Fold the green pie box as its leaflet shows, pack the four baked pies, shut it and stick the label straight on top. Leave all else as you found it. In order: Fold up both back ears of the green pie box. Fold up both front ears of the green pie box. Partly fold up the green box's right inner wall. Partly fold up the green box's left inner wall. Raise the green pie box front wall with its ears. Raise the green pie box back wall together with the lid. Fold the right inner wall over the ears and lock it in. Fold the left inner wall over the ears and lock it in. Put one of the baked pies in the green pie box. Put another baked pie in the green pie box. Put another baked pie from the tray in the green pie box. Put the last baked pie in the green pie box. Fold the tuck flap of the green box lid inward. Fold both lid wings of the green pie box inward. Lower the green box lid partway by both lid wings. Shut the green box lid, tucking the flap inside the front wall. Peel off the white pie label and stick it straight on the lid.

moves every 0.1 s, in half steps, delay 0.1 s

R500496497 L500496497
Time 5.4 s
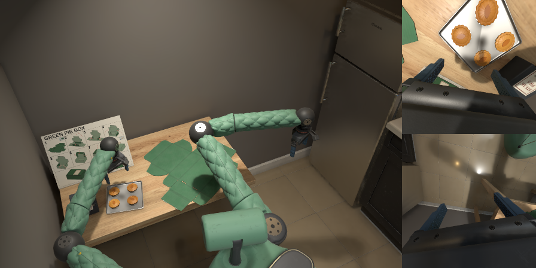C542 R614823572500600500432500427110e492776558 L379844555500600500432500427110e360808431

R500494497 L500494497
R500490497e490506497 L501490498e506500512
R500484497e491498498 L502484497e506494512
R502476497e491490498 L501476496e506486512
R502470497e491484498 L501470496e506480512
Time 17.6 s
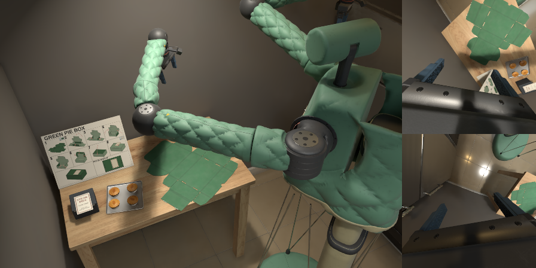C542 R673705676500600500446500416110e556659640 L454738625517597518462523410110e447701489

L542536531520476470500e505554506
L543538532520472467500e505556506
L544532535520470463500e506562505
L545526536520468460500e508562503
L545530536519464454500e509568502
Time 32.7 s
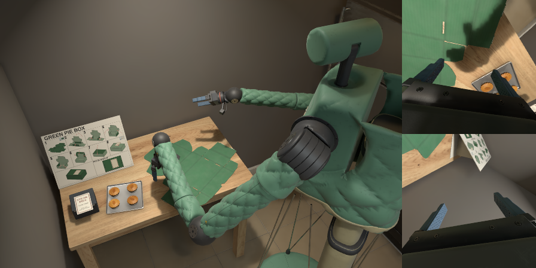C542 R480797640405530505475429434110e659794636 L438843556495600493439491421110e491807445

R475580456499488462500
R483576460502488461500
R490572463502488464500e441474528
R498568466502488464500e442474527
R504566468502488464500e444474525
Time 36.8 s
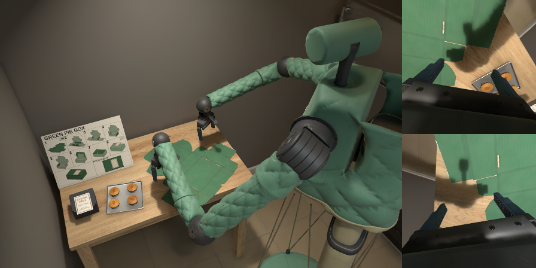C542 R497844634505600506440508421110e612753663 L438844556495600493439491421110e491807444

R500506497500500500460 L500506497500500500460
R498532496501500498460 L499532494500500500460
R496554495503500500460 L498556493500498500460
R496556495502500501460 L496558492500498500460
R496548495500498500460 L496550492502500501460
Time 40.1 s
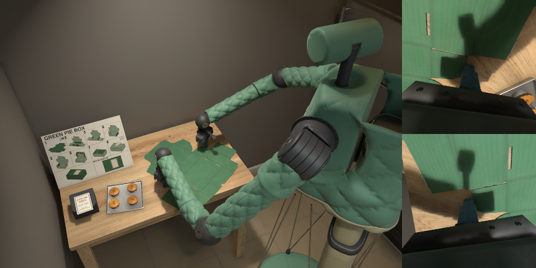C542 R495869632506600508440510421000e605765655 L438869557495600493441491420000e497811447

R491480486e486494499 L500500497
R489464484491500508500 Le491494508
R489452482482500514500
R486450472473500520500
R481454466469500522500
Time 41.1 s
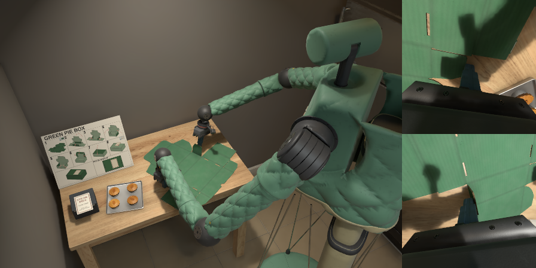C542 R483858616478593470444463426000e614768655 L438869556495600493441491420000e497811446

R468536453491500508500
R478542466
R488536479499500502500 L503500502
R496522489 L506500505
L508498506
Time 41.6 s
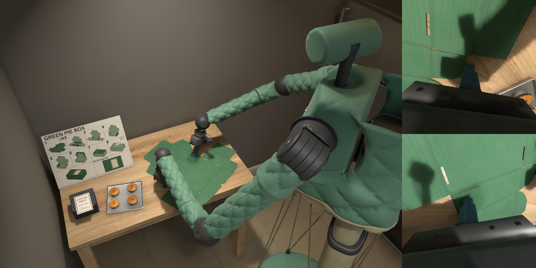C542 R478867610475591466445458428000e610774650 L438869556495600493441491420000e496811446

L507490508
L507480508
L510466510510502493500
L514456515518502486500
L519452522527500480500
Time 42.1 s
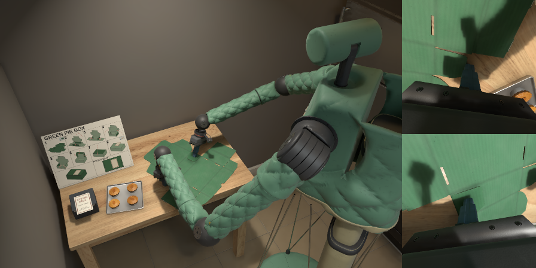C542 R478867610475591466445458428000e610774650 L439864557499600498440497420000e496811445

L524456531532500477500
L535470544534500475500
L544486555534500475500
L546502559532500477500
L544512555530500480500
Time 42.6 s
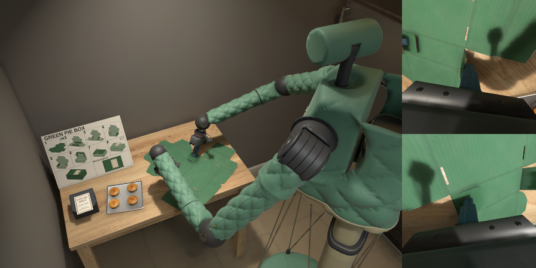C542 R478867610475591466445458428000e609774650 L447858569520595525443532424000e503815448

L540526550520500487500
L533534542510500493500
L524540528
R502500497501500498500 L515538516
R508480506506500495500 L506524505
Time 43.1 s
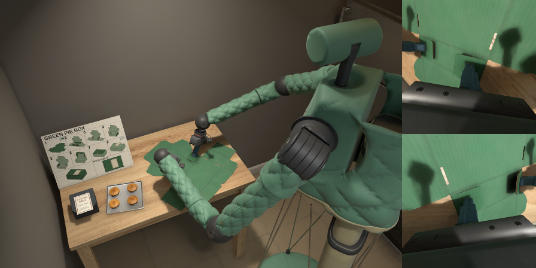C542 R478867610475591466445458428000e609774650 L455867579526590534446543427000e510818454

R517456518514500491500
R529440534522500484500
R541446546527500480500e488450529 L501502496499500502500
R571464546532500477500e503452530 L494480485494500505500
R599484534532500477500e521464526 L485456474487500510500
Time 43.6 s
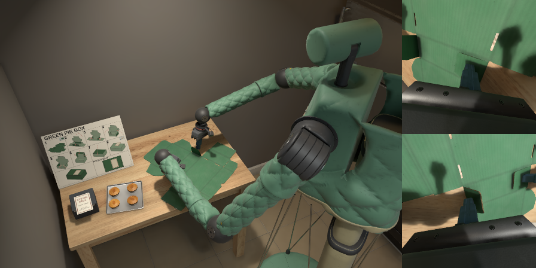C542 R488856618488598485441481422000e611763657 L455866578525591532445541427000e509818453

R615496503524500481500e538480519 L473440460478500516500
R614498471518500486500e543492512 L469446444473500520500
R613502452513498490500e544500508 L478464416469500522500
R610504450512498491500e542500507 L496486392468500523500
R609506451512500491500e540504503 L530498390474500518500
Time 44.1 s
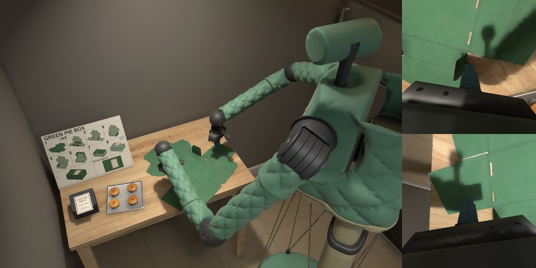C542 R517857613501600502440502420000e625760662 L449856561507599509441511420000e501814442

R607508450510500490500e537506500 L560502400483500512500
R591514456506500492500e531510498 L575506406488500509500
R573518460502500497500e525512496 L580508407490500507500
R538512476 L578506409488500506500
R511504488 L575508414488500506500
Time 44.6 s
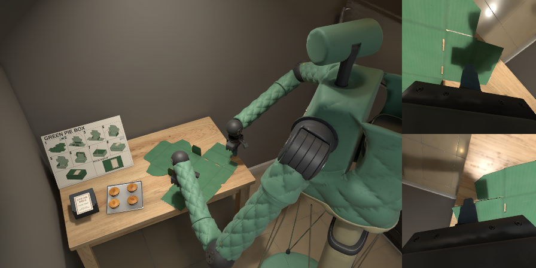C542 R538860602505600507440508420000e635761662 L467857536497600497440496420000e509817419

L569516424492500504500
L558520443
L533512470
L514504488
hold
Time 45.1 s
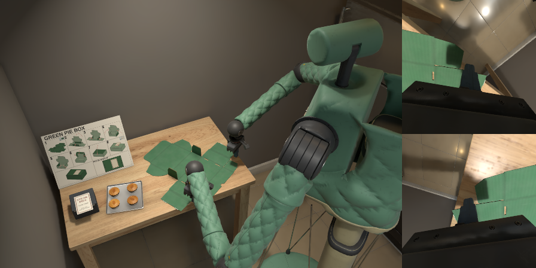C542 R538860602505600507440508420000e634761662 L479861524495600494440492420000e516818406

hold
hold
L500496497
hold
hold
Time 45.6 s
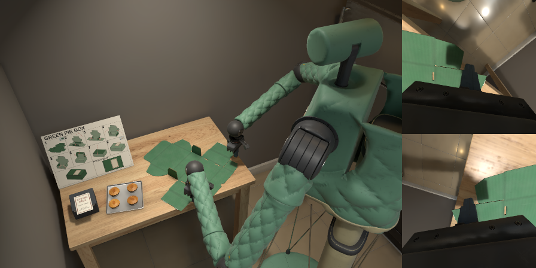C542 R537860602505600507440508420000e634761662 L479860524495600493441492420000e516818406

L500498497
hold
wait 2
R500516497 L501518498
R500536497 L504536498499502502500
R501540496 L504540498
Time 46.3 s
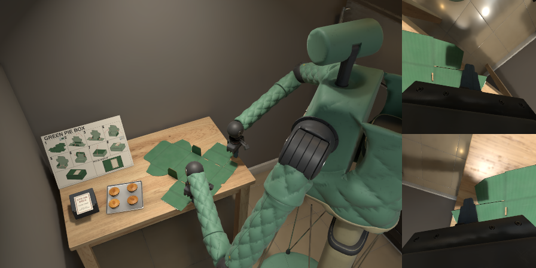C542 R537864602505600507440508420000e634763661 L479864524495600493440491420000e517818406

R500530497 L501530498
R501518496 L501518498
R499508494 L503510500
R494502488 L505502504
R489498482 L508500506
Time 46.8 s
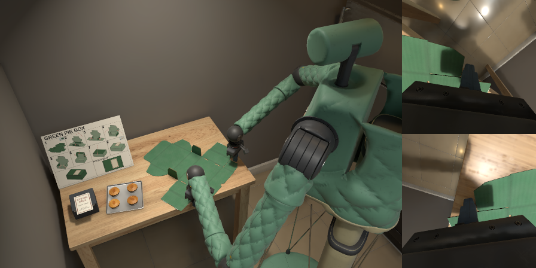C542 R537869601505600507440509421000e633766659 L479869524495600493440491421000e518819407

R489490482
R493480490 L502498501
R491466488492500507500
R489458484483500512500e518478513
R487454478476500519500
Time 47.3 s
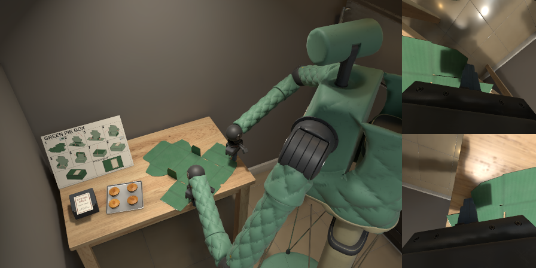C542 R535864599502600502440503420000e634764660 L479870525494600492440490420000e518819407

R481456468470500523500
R472466454466500525500
R462482444466500525500
R455500436468500523500
R456510439472500521500
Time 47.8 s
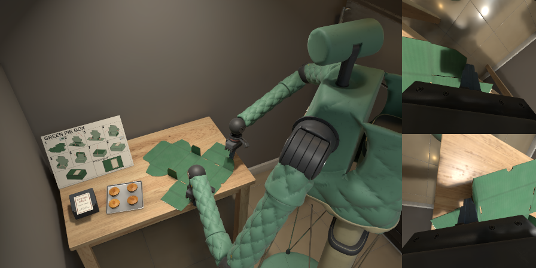C542 R527858588482595475443469424000e641764660 L480870525495600492440491421000e518819408

R462526444481500516500e477534480
R469536452488500509500
R478540466
R487538478 L503498500
R496522489 L503498502
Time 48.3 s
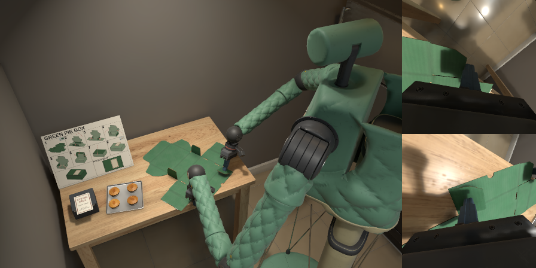C542 R519867578475591466445458428000e636772655 L480870525495600493440491421000e518819408

R500508493 L505496504
L505488504e490498510
L506478505503500500500
L508464509510500493500
L512458514518500486500
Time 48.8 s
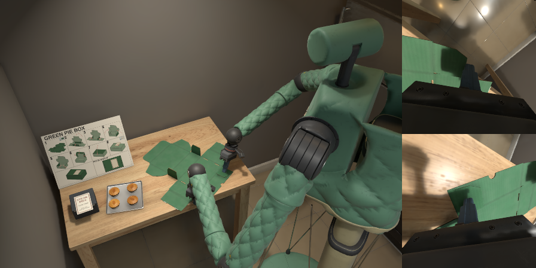C542 R519867578475591467445458427000e635772655 L480866526496600494440493420000e517818408

L517456520526500482500
L522458527531500478500
L533470540534500475500
L540486553534500475500
R501506496 L544502558532500477500
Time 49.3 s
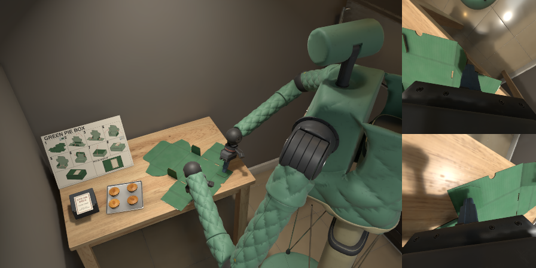C542 R519867578475591467445458428000e635773655 L487857534515597520442524422000e524821407

L542514557530500480500
L540526550520500487500
L533536542510500493500
L524542528
R502502497501500498500 L514538515
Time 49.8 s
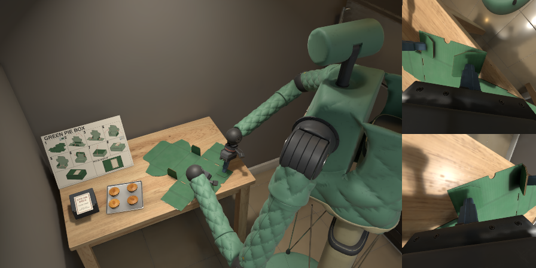C542 R519867578475591466445458428000e635773655 L496865547525591534446542427000e532826413

R510480507506500495500 L508524506
R520456520514500491500
R528442536521500486500
R534446551528500479500e486456525 L501502498
R539462582535500474500e481454526 L494480488495500504500
